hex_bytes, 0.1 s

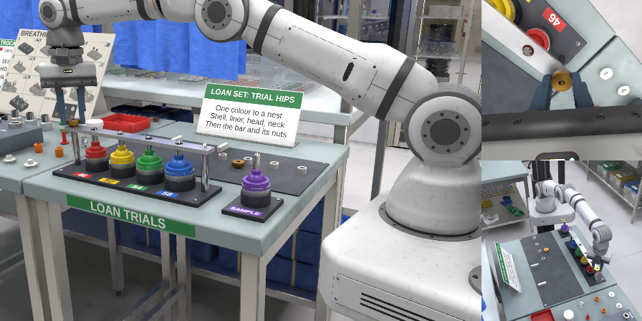R -363 246 992, 0 100 0, -94 0 -35, 27. Camera 359, 1 32 95, 100 -2 0

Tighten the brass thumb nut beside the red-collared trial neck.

800800800800800800D7A
